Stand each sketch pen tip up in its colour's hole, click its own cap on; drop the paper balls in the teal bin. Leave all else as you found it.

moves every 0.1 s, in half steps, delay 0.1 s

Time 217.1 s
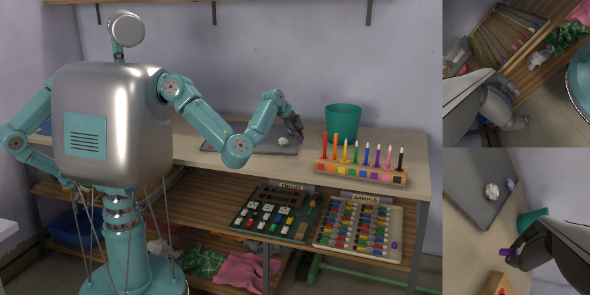C523 R572652632546587479542499591003t515532624i517556626m506545563e507637563 L330741658491597477461475411046t515484624i521423625m504423625e298634608

R500460500e503458499 L500458500e496466492
R500462500e503458499 L500460500e498466493
R500464500e501458498 L498464499e497468495
R499476502e496464499 L499474497e503474497
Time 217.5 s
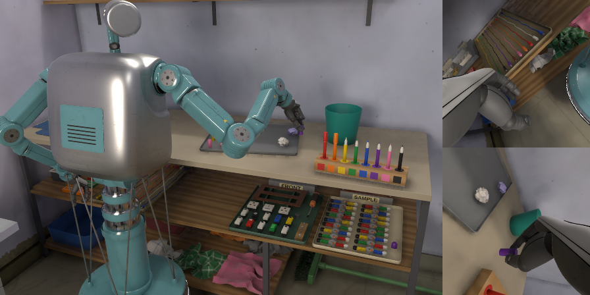C523 R572641632546587479542500591003t515532624i517556626m506545563e508625563 L330730658491597477461475411046t515484624i521423625m504423625e297624606

R499492502498500499500 L499488497497500501500e503488499
hold
hold
hold
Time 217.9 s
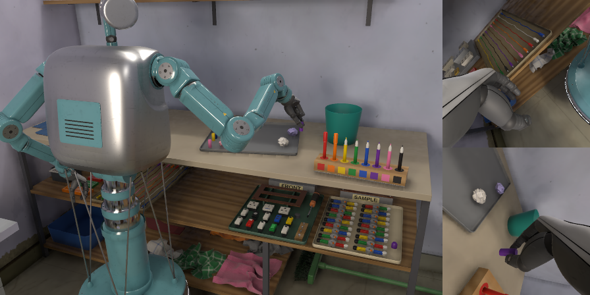C523 R572639632546586478542500591003t515532624i517556626m506545563e508623563 L330728658490597476462474411046t515484624i521423625m504423625e297623606

hold
B500499501
B499492505
B498479511
